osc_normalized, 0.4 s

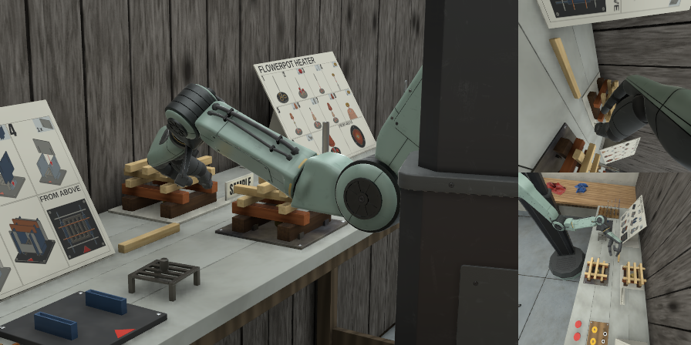R 443 580 109, 73 -22 -64, 29 96 0, 12, tips 19 34 149, 20 78 150, 8 52 90, -13 48 80. Base. Camera -994 28 488, 93 28 -23, 29 -96 0

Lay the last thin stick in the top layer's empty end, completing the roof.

[-0.228, 0.354, -0.197, -0.005, -0.027, 0.000, 0.79, 0.000, 0.000, 0.000, 0.000, 0.000, 0.000, 0.000, 0.000, 0.000, 0.000, 0.000, 0.000, 0.000, 0.000, 0.000]
